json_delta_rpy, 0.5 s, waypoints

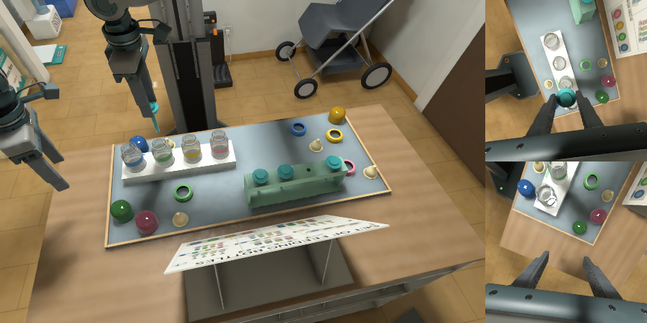R 658 -260 222, 0 1 -100, 93 36 0, 76. L 522 -50 280, 0 1 -100, 100 -9 0, 43. Base. Camera 1077 114 764, -59 8 -80, 12 99 1

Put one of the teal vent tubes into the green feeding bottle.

{"right": {"position": {"x": 0.7, "y": 3.9, "z": 0.2}, "rotation": {"roll": -0.5, "pitch": 0.0, "yaw": 0.0}}, "left": {"position": {"x": -3.9, "y": -10.2, "z": -63.8}, "rotation": {"roll": -0.6, "pitch": 0.1, "yaw": -0.3}, "grip": 0.33}}
